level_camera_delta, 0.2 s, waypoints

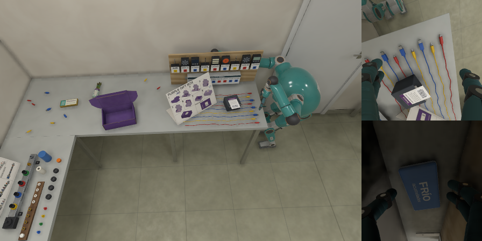R 200 1593 1600, -21 98 -2, 6 0 -100, 87, tips 0 -52 146, 12 52 147, -12 51 147. L 588 1453 1124, -9 100 0, -32 -3 -95, 126, tips 0 75 145, 12 -74 146, -12 -74 146. Base. Camera 1646, -3 83 55, 100 4 0

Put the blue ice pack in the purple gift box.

R500505500500498500501t500500500i500500500m500500500 Lt500500500i500500500m500500500
